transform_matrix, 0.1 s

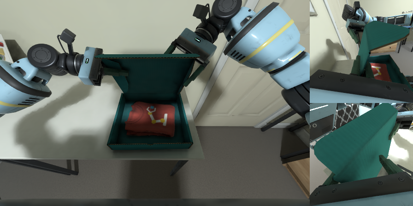R 532 -62 233, -43 64 -64, 67 70 25, 102. L 544 100 233, 9 -98 -20, -93 -1 -38, 9. Base. Head 0 49. Camera 232 0 422, 66 0 -75, 0 -100 0
right matrix: -0.607 0.669 -0.429 0.532 0.318 0.699 0.640 -0.062 0.728 0.252 -0.637 0.233; gripper: 0.102
left matrix: -0.367 -0.926 0.090 0.544 -0.220 -0.007 -0.975 0.100 0.904 -0.378 -0.201 0.233; gripper: 0.009
base: 0.000 0.000 0.000
head: 0.000 0.850

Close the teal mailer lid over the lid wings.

right matrix: -0.604 0.675 -0.424 0.533 0.318 0.692 0.648 -0.062 0.731 0.257 -0.633 0.233; gripper: 0.099
left matrix: -0.370 -0.925 0.085 0.543 -0.219 -0.003 -0.976 0.099 0.903 -0.380 -0.201 0.233; gripper: 0.005
